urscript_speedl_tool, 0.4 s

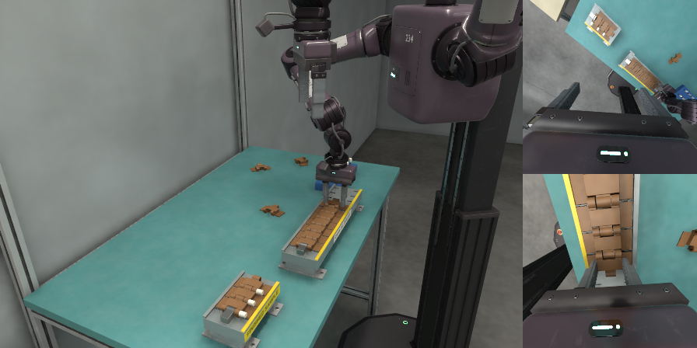R 206 603 1130, 0 100 0, -89 0 46, 43. L 88 203 786, 0 100 0, -11 0 99, 110. Base. Camera 684, -1 41 91, 100 3 0

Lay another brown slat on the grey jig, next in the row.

speedl(in_tool([0.001, 0.000, 0.010, 0.00, 0.00, 0.00]), a=5) # right
rq_move(185) # right
speedl(in_tool([0.000, 0.000, 0.000, 0.00, 0.00, 0.00]), a=5) # left
rq_move(0) # left
set_base([0.000, 0.000, 0.000])
